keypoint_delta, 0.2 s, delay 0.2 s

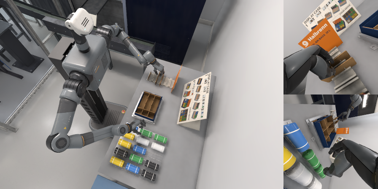R 19 1138 326, 60 76 -25, 37 1 93, 50, tips 17 14 124, 27 80 125, 6 80 125, -13 41 67. L 181 1189 869, 8 100 -2, -92 9 38, 16, tips 16 -31 123, 25 -63 124, 6 -63 124, -13 -40 67. Base. Camera 1275, 2 88 48, 100 -2 0

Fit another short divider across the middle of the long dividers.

R500500500501500504498500496t500499500i500500500m500500500r500500500 L501528500505499498496500501t501498500i500503500m500504500r500500500 B500500500
